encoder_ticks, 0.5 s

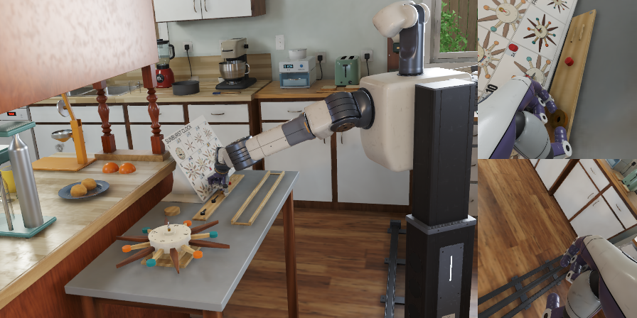R joints 103 70 -109 127 56 -64 67, 500 -270 1017, 0 0 -100, 100 0 0, 27, tips 16 18 107, 16 76 107, 6 44 74, -10 41 66, -22 39 60. L joints 50 52 -63 61 62 -38 18, 656 471 804, -1 0 -100, -99 -10 1, 12, tips 18 -27 106, 17 -65 108, 6 -44 68, -10 -40 60, -21 -39 54. Torso joints 731. Base. Camera -1326 917 1593, 92 -24 -30, -28 -96 -8
3221,2844,810,3491,2683,1323,2806,27,16,18,107,16,76,107,6,44,74,-10,41,66,-22,39,60,2618,2643,1330,2736,2748,1617,2248,12,18,-27,106,17,-65,108,6,-44,68,-10,-40,60,-21,-39,54,731,0,0,2048

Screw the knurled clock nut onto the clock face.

3221,2844,810,3491,2683,1323,2806,26,16,18,107,16,76,107,6,44,74,-10,41,66,-21,39,60,2652,2690,1349,2818,2746,1542,2270,0,18,-31,105,18,-60,106,6,-44,64,-10,-41,57,-21,-41,52,731,0,0,2048
